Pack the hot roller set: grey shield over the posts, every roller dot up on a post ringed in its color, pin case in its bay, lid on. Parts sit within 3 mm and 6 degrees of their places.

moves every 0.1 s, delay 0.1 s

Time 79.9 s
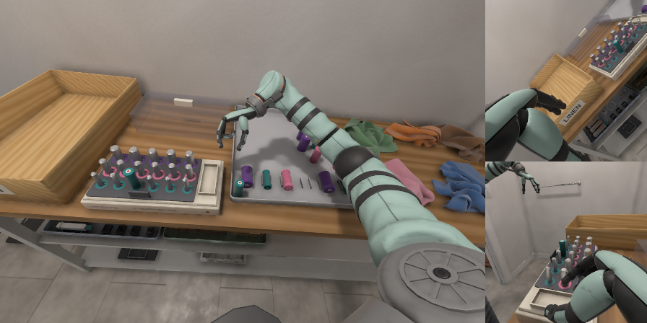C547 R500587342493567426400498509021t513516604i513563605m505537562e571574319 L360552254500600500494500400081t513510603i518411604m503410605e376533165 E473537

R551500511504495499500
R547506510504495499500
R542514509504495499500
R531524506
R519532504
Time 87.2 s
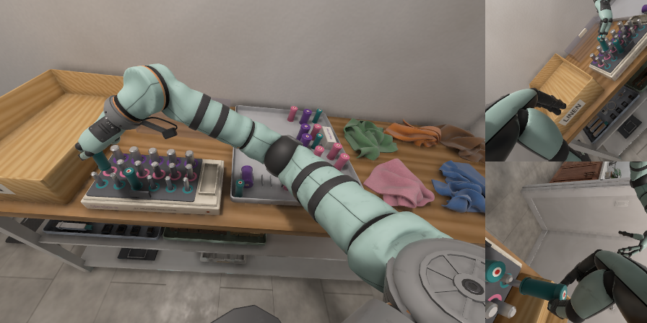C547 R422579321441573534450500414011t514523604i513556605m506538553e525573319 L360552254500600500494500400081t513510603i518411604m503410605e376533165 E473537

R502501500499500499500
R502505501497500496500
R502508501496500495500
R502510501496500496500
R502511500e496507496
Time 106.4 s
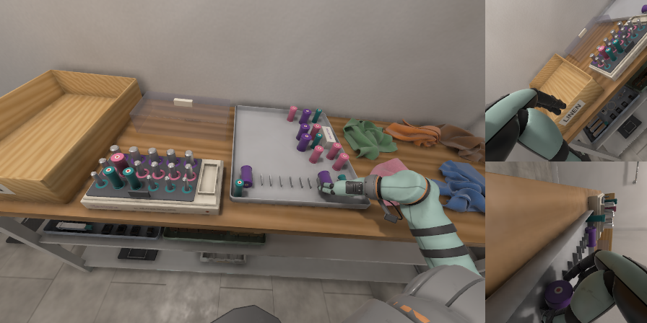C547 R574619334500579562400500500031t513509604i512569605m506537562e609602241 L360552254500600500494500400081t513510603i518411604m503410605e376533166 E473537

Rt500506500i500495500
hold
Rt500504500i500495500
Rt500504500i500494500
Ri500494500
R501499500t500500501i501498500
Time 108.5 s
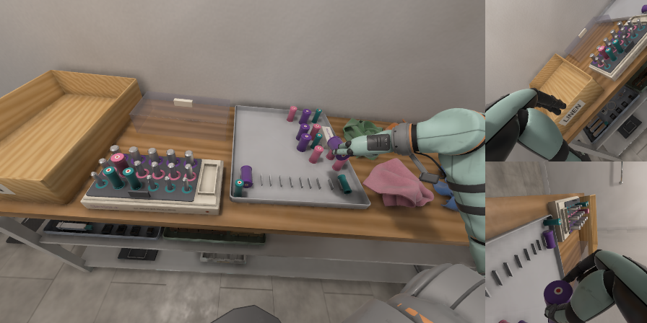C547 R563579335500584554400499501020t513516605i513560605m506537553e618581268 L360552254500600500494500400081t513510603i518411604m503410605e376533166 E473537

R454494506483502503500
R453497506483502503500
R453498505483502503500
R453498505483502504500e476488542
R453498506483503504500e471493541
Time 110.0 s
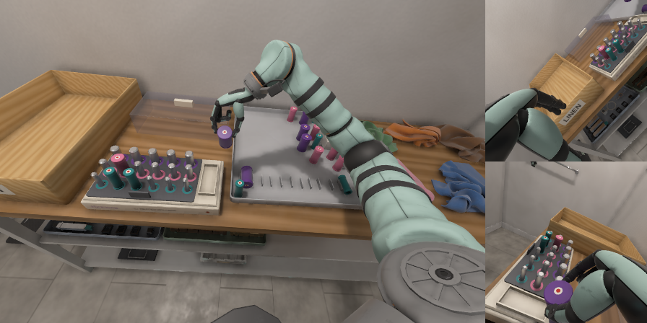C547 R485577343488590458402497520020t513516605i513560605m506538552e564571322 L360552254500600500494500400081t513510603i518411604m503410605e376533165 E473537

R452501505483503503500
R452501505484503503500
R454502504484502503500
R458502503486502503500
R470505502491502502500
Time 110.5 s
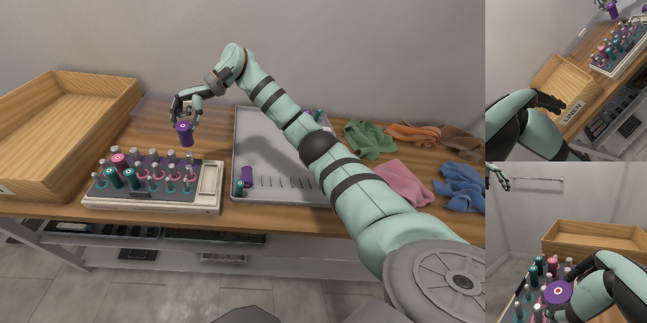C547 R459577346483571432403500525020t513516605i513560605m506538552e538569323 L360552254500600500494500400081t513510603i518411604m503410605e376533165 E473537

R483508500495502501500
R492506499498501501500
hold
hold
hold
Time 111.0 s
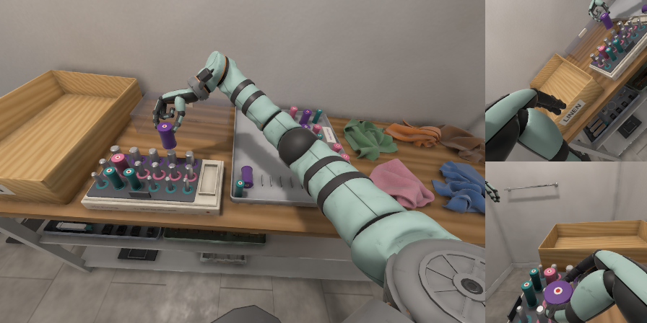C547 R452579347480566427404501526020t513516605i513560605m506538552e533569322 L360552254500600500494500400081t513510603i518411604m503410605e376533165 E473537

hold
hold
hold
R502498498
hold
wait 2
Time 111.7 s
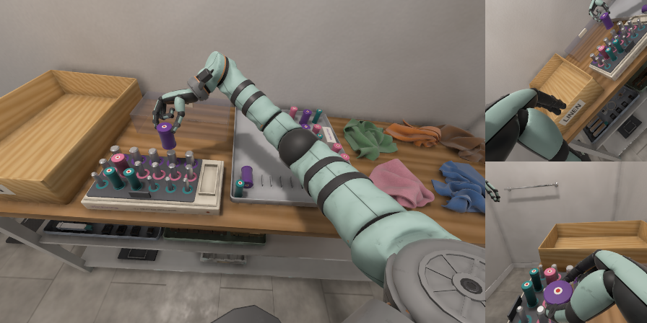C547 R452579346480566427404500526020t513516605i513560605m506538552e533569322 L360552254500600500494500400081t513510603i518411604m503410605e376533165 E473537

R502505499
R501512498
R501513498
R502511499
R502511499
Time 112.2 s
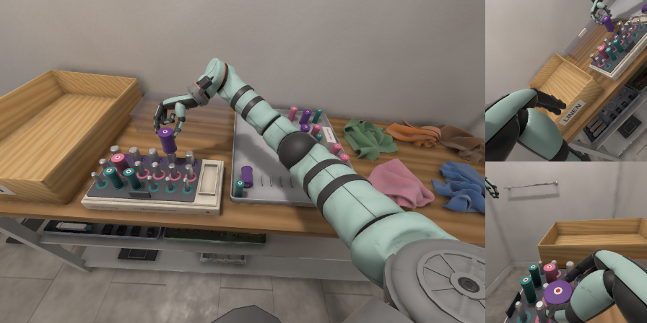C547 R452584346480566427404500526020t513516605i513560605m506538552e533572322 L360552254500600500494500400081t513510603i518411604m503410605e376533165 E473537

R502513499
R501517499e495510496
R501520499
R501518499
R502513500
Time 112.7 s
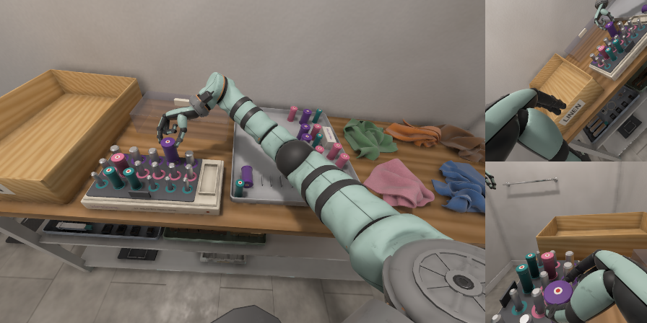C547 R452594346480566427404500526020t513516605i513560605m506538552e533577320 L360552254500600500494500400081t513510603i518411604m503410605e376533165 E473537

R502506499
hold
hold
hold
R501499499t501506499i501495499
Rt499500500i500499500
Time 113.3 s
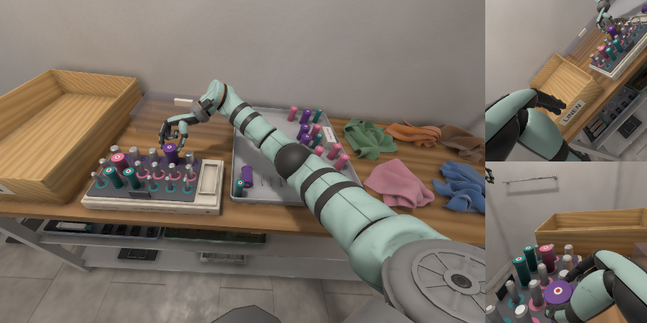C547 R452597346480566427404500526020t513516605i513560605m506538552e532578319 L360552254500600500494500400081t513510603i518411604m503410605e376533165 E473537

Rt500499500i500501500
R502496499t500499500i500501500
R503490502t500498500i500502500
R504484505t500497500i500502500
R506479506t500496500i500503500
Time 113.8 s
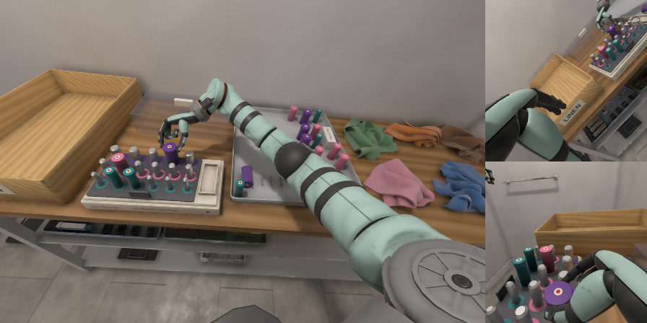C547 R452594347480566427404500526024t513513605i513563606m506538552e532575320 L360552254500600500494500400081t513510603i518411604m503410605e376533165 E473537

R511476506501500500500t500499500i500503500m500499504
R527482506503501499500m500499505
R542490507506501498500m500500506
R550495508508501498500m499500505
R553497508508501497500m499500505
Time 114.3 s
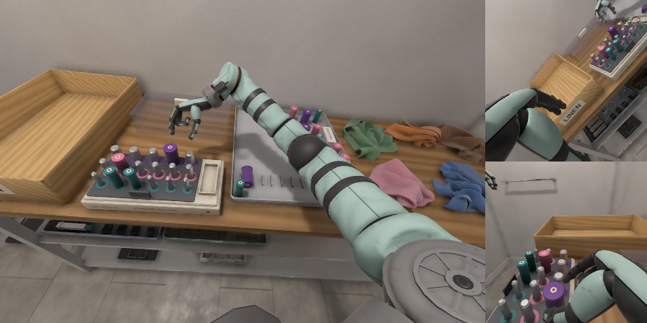C547 R466587351481571432404501528027t513512605i513566606m506537558e547574323 L360552254500600500494500400081t513510603i518411604m503410605e376533165 E473537

R553498507508501497500
R552498507509501497500m500500502e538499495
R552498508509501497500e536497494
R552498508508501496500e536494493
R552498508508501496500
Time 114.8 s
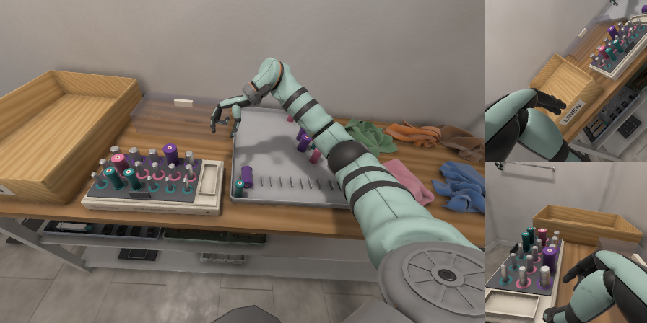C547 R494587357483583446405501531027t513512605i513566606m505537562e570573320 L360552254500600500494500400081t513510603i518411604m503410605e376533165 E473537

R552498508509501497500
R552498508509501497500
R552498508508501496500
R552499507508501496500
R551498507509502497500
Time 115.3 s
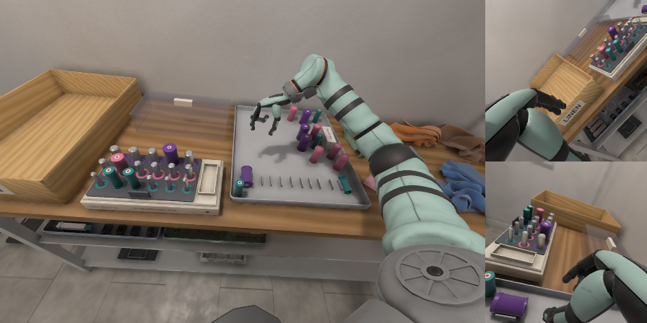C547 R523586362487591461406501534027t513512605i513566606m505537562e589567312 L360552254500600500494500400081t513510603i518411604m503410605e376533165 E473537

R551498508509502496500
R551499507508501496500e521490485
R551499507508501496500e518492486
R551498507509501496500
R551498508509502496500
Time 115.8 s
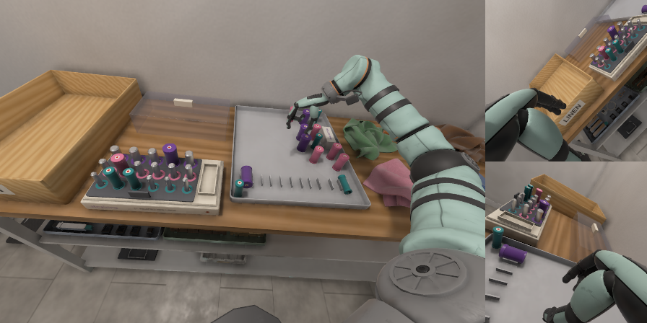C547 R551586367492597478407501537027t513512605i513566606m505537562e601561303 L360552254500600500494500400081t513510603i518411604m503410605e376533165 E473537

R550499508509502497500
R550499507509501497500
R550500507508501496500
R547506506508502496500
R542514506508502496500
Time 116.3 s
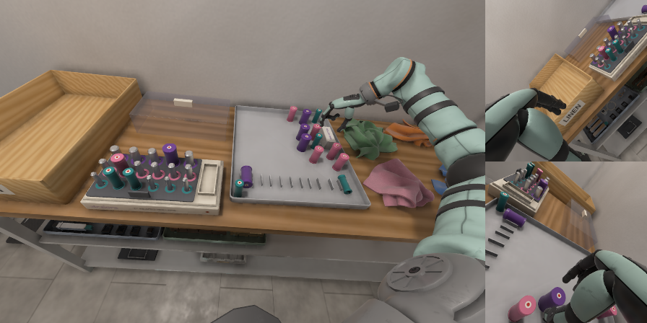C547 R579587372497600494408500540027t513512605i513566606m505537562e608556296 L360552254500600500494500400081t513510603i518411604m503410605e376533165 E473537

R531524504
R519530502
R509526501
R503519500
R500509499
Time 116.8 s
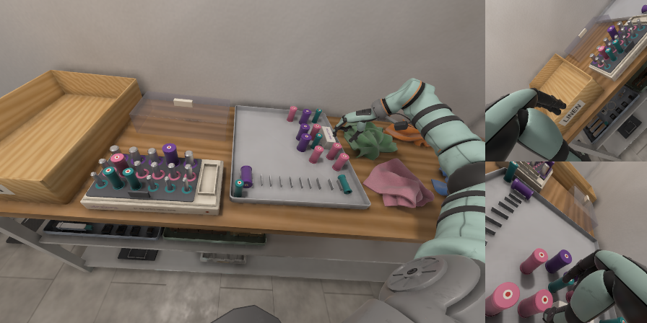C547 R591600374500600500409500541027t513512605i513566606m505537562e608561296 L360552254500600500494500400081t513510603i518411604m503410605e376533165 E473537

hold
hold
hold
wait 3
R499498499
hold
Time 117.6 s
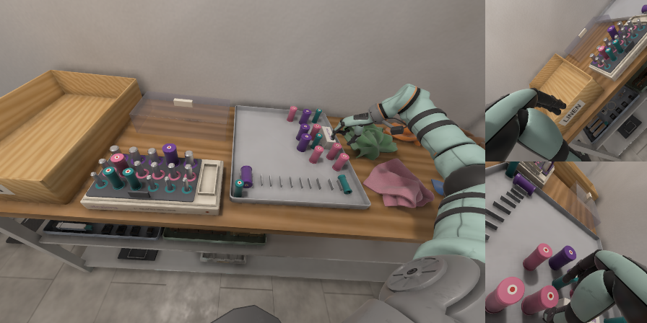C547 R591602375500600500409500541027t513512605i513566606m505537562e608562296 L360552254500600500494500400081t513510603i518411604m503410605e376533165 E473537

hold
hold
R499506498501500500500
R499514497
R500515498e498513498
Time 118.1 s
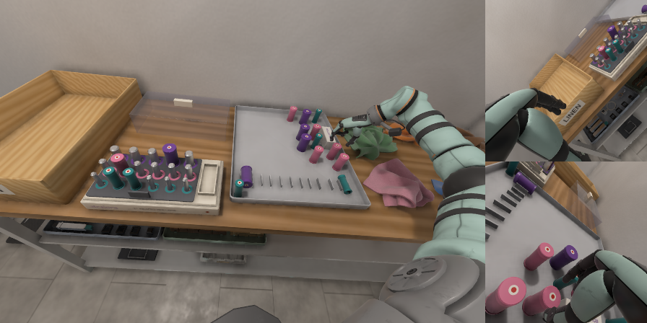C547 R591605374500600500409500541027t513512605i513566606m505537562e608564295 L360552254500600500494500400081t513510603i518411604m503410605e376533165 E473537

R500513499
R500507499
hold
R500499498
hold
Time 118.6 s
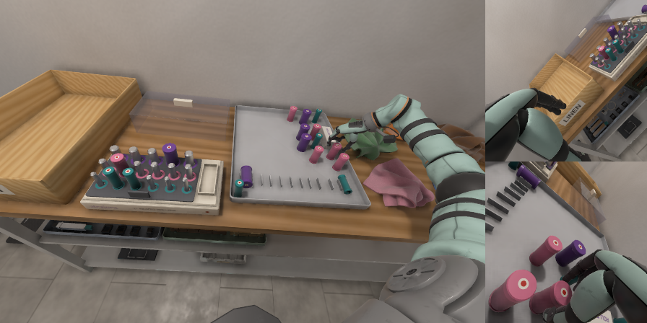C547 R591610374500600500409500541027t513512605i513566606m505537562e608567295 L360552254500600500494500400081t513510603i518411604m503410605e376533165 E473537

R500498499t500503500i500497500
Rt500505500i500495500
Rt500505500i500494500
Rt500505500i500494500
Rt500505500i500494500
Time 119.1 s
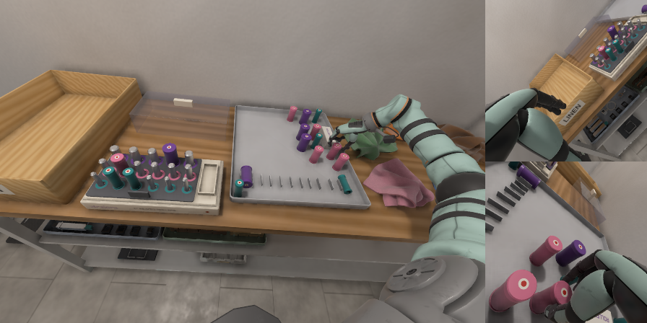C547 R591609374500600500409500541019t513517605i513560606m505537562e608567295 L360552254500600500494500400081t513510603i518411604m503410605e376533165 E473537

Rt500505500i500494500
Rt500501499i500497499
Rt501505498i501494498m500500499
Rt501510497i501490497m500500497
Rt501512497i501489497
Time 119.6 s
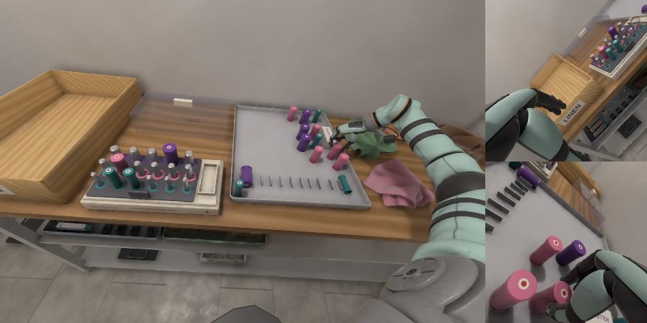C547 R591609374500600500409500541016t513518604i513557605m505537561e608567295 L360552254500600500494500400081t513510603i518411604m503410605e376533165 E473537

R500497499m500500497
R500488499t501511498m500500497
R500476499
R500463498m500500497
R498453498
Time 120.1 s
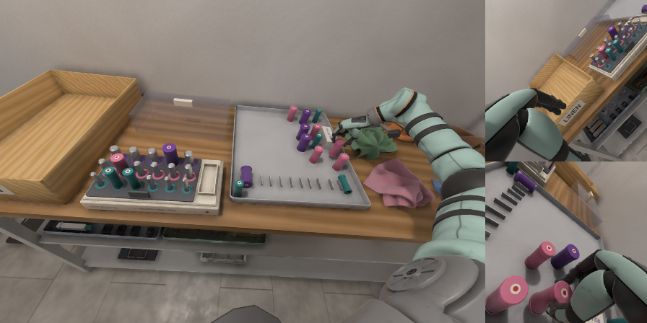C547 R591600374500600501409500541015t513519604i512557605m505537557e608562295 L360552254500600500494500400081t513510603i518411604m503410605e376533165 E473537

R492450496
R484452493t500511498m500500498
R472461490500499501500e502488497
R462472487500497501500e501496498
R455484485500495500500m500501499e499500502
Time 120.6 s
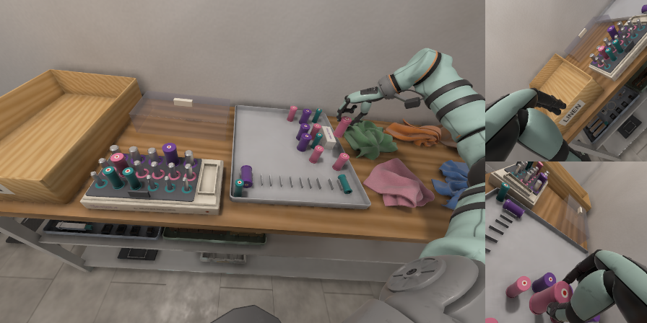C547 R579578371500600501408500540015t512519604i512557605m505537554e610552294 L360552254500600500494500400081t513510603i518411604m503410605e376533165 E473537

R452492484500495500500e498506502
R451498483500495501500
R451499483500495502500
R450499483500495501500
R450499484500495501500
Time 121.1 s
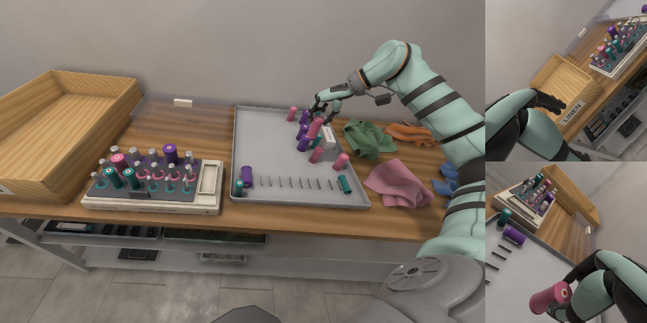C547 R551577362501600501405501531016t512519604i512557605m505538553e608555297 L360552254500600500494500400081t513510603i518411604m503410605e376533165 E473537

R450499484500495501500
R451499484500496501500
R450499483500495502500e479513520
R450498484500495502500e476514521
R451499484500495501500e473511522
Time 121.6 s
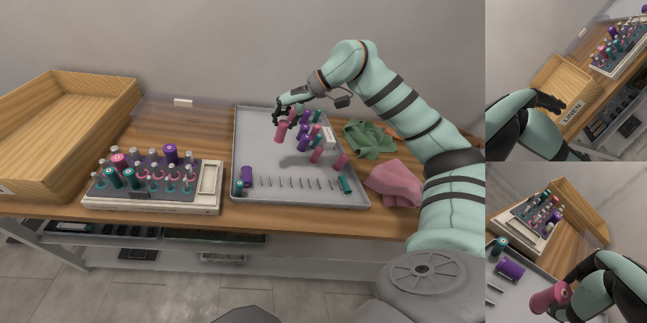C547 R521576353500600501402500522016t512519604i512557605m505538553e598560306 L360552254500600500494500400081t513510603i518411604m503410605e376533165 E473537

R450499484500495501500e470510522
R450499484500495501500
R450498483500495501500
R450498483500495501500
R450499484500495501500
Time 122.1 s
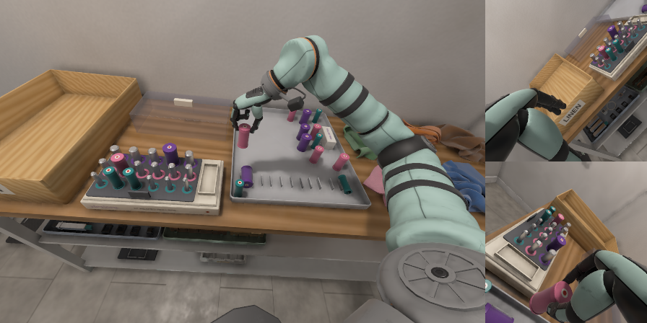C547 R497576345501600500401501514016t512519604i512557605m505538553e581563318 L360552254500600500494500400081t513510603i518411604m503410605e376533165 E473537

R450499484500495501500
R450499484500495501500
R450499483501495501500
R451498483501496501500
R453498484500496501500
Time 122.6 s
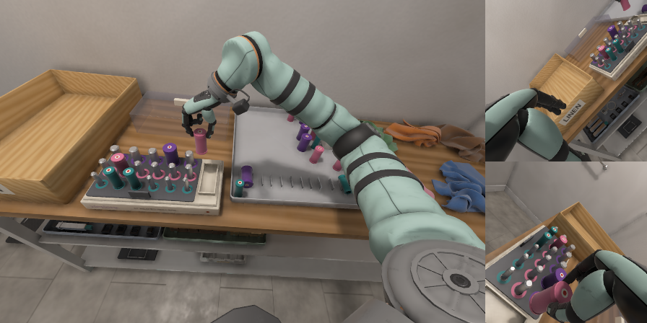C547 R470576337501600500400501505016t512519604i512557605m505538553e558563325 L360552254500600500494500400081t513510603i518411604m503410605e376533165 E473537

R457500486500496501500
R470504490501497501500
R483507494
R494505497500499501500
R500501499
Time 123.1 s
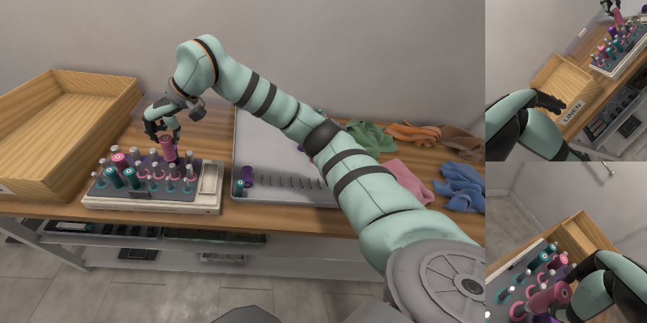C547 R456579332500600500400500501016t512519604i512557605m505538553e545564325 L360552254500600500494500400081t513510603i518411604m503410605e376533165 E473537

R501499499
hold
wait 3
R502499500
hold
hold
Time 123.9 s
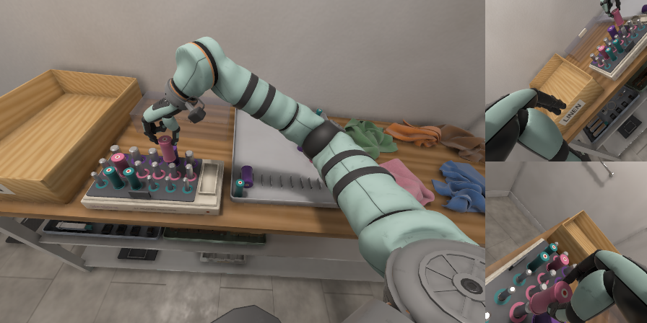C547 R455579332500600500400500500016t512519604i512557605m505538553e545564325 L360552254500600500494500400081t513510603i518411604m503410605e376533165 E473537

R502505500
R502512500
R502513499
R502512499
R501512499
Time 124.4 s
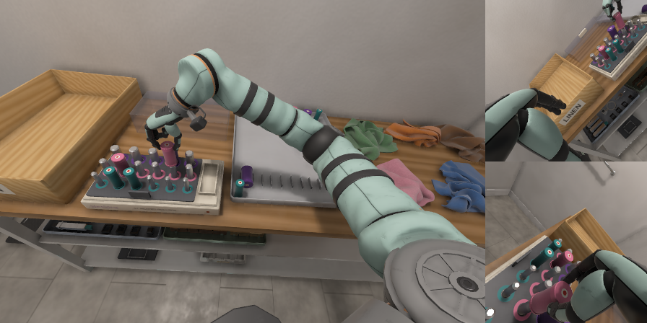C547 R456585333500600500400500500016t512519604i512557605m505538553e546568324 L360552254500600500494500400081t513510603i518411604m503410605e376533165 E473537

R501512499
R502516500
R502520500
R501518500
R501514499
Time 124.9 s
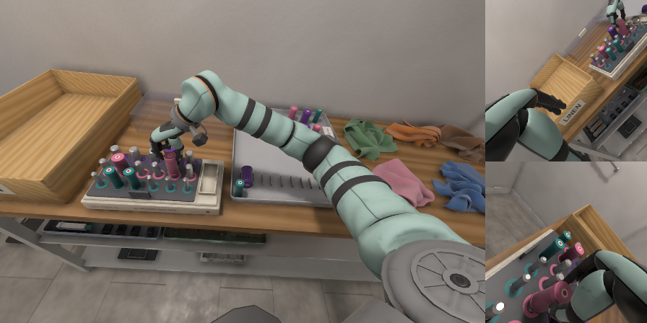C547 R456595333500600500400500500016t512519604i512557605m505538553e547574323 L360552254500600500494500400081t513510603i518411604m503410605e376533165 E473537

R502507499
hold
hold
hold
R501499500t501508498i501492498
Rt500503500i500497500
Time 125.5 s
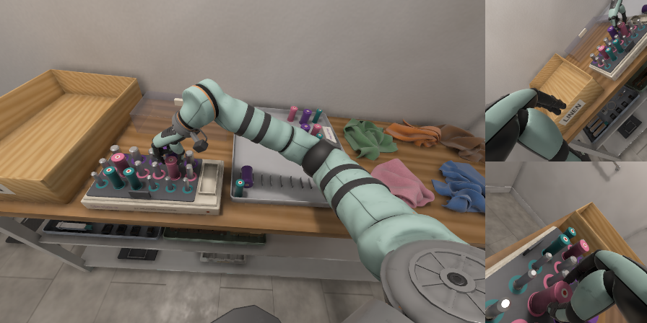C547 R456597333500600500400500500016t512519604i512557605m505538553e548575322 L360552254500600500494500400081t513510603i518411604m503410605e376533165 E473537

Rt500499500i500501500
R502496499t500499500i500501500
R502490499t500498500i500501500
R502482500t500498500i500502500
R506476502t500495500i500506500m500500501
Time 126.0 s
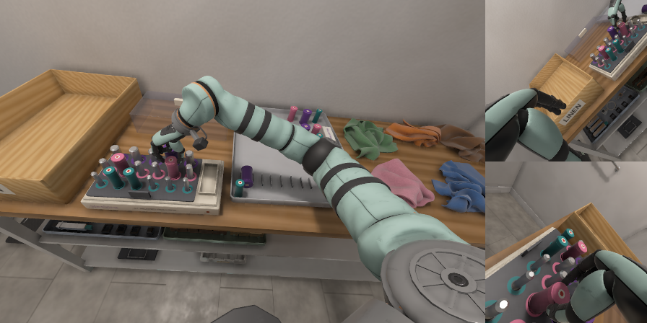C547 R456593333500600500400500500019t512517604i512560605m505538553e547573323 L360552254500600500494500400081t513510603i518411604m503410605e376533165 E473537

R513475505t500495500i500507500m500499504
R528482512500503500500m500500505
R542491518500505500500t501498500m500500505
R548497521500505500500i501501500m500500505
R549499522500505500500m500499504
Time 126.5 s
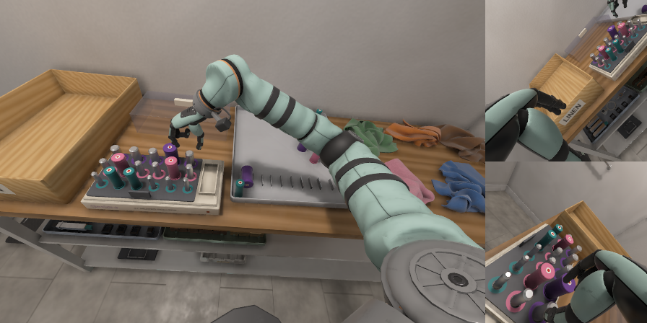C547 R472586340499600501400499506027t513512604i512567605m505537560e561569323 L360552254500600500494500400081t513510603i518411604m503410605e376533165 E473537

R548499522500506500500
R548499522500506500500
R548499522500505500500
R548499522500505499500
R548499522500506499500e526496488
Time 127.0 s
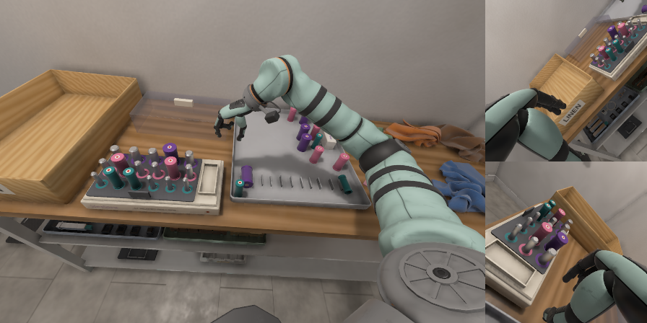C547 R498586353499600501401499517027t513512604i513567605m505536562e582567316 L360552254500600500494500400081t513510603i518411604m503410605e376533165 E473537

R548498522500506499500e524496487
R548499521500506499500
R548499521500506500500
R548499522500505500500
R548499522500505499500
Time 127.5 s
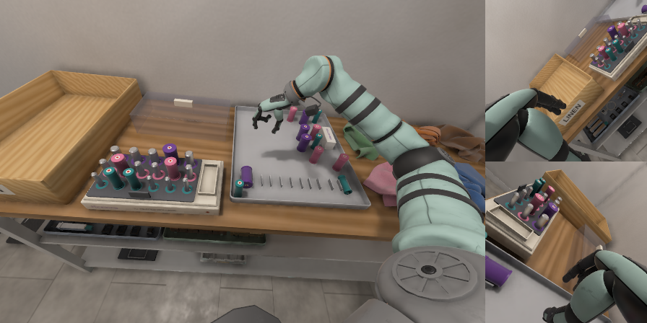C547 R525587366499600501404499527027t513512604i513567605m505536562e594564309 L360552254500600500494500400081t513510603i518411604m503410605e376533165 E473537

R547499521500506499500
R547498521500506499500
R547498521500506499500
R547500521500506500500
R544507520500505500500
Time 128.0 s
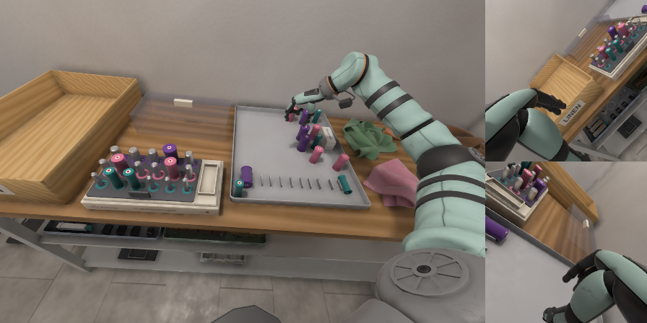C547 R551587378499600500407499538027t513512604i513567605m505536562e599559305 L360552254500600500494500400081t513510603i518411604m503410605e376533165 E473537

R539514517500505499500
R529523512
R518530507
R508527503
R502519501
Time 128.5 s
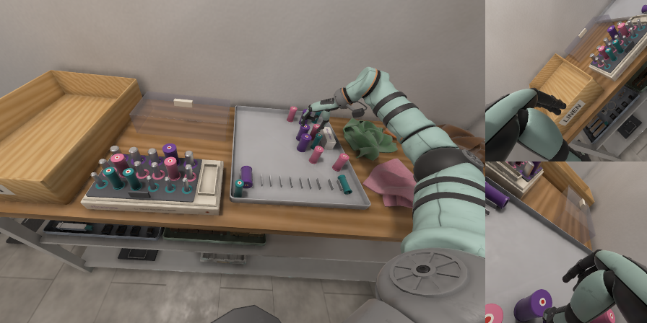C547 R564599384499600500409499542027t513512604i513567605m505536562e598563306 L360552254500600500494500400081t513510603i518411604m503410605e376533165 E473537

R501509499
hold
hold
hold
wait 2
R499499499
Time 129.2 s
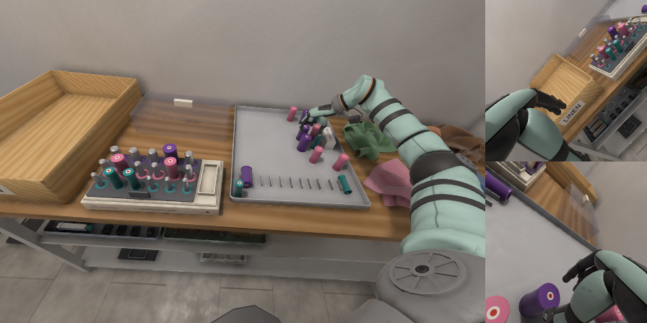C547 R565602384500600500409500542027t513512604i513567605m505536562e598564305 L360552254500600500494500400081t513510603i518411604m503410605e376533165 E473537

R499498499
hold
hold
hold
R500503498t500497500i500503500
R499508498
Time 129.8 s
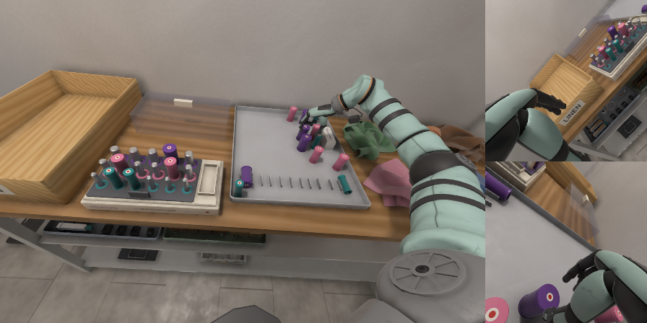C547 R564602384500600500409500542027t513512604i513567605m505536562e598564305 L360552254500600500494500400081t513510603i518411604m503410605e376533165 E473537

R499511498e497511500
R500511499
R501510499
R501508499
R500504499
